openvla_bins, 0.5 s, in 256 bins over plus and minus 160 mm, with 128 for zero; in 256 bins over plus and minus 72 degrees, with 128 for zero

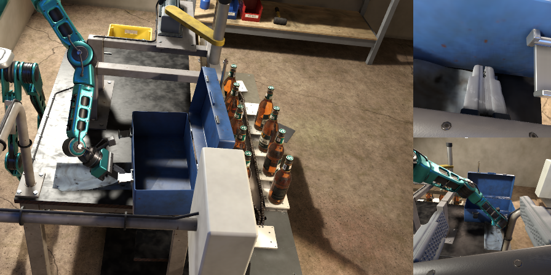R -837 -348 1245, 97 7 24, 18 43 -88, 94. L -277 137 1570, 68 51 52, 10 65 -76, 2. Camera 1177, 14 -76 -64

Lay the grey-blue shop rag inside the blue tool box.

128 128 128 128 128 128 255 129 136 130 128 127 125 0
